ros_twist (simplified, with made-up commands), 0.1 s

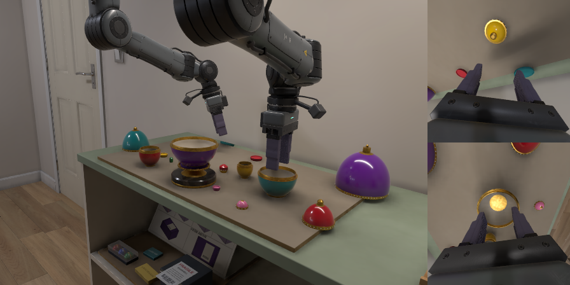R 296 -182 94, 0 0 -100, -94 -34 0, 52. L 417 199 78, 18 -24 -95, 50 86 -12, 66. Base. Camera -273 -695 335, 57 78 -26, 81 -59 2

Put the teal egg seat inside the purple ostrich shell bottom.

right_twist: {linear: {x: 0.000, y: 0.000, z: 0.000}, angular: {x: 0.00, y: 0.00, z: 0.00}}
right_gripper: {position: 0.052}
left_twist: {linear: {x: 0.158, y: 0.124, z: -0.062}, angular: {x: -0.19, y: -0.04, z: 0.49}}
left_gripper: {position: 0.066}
cmd_vel: {linear: {x: 0.000, y: 0.000}, angular: {z: 0.00}}
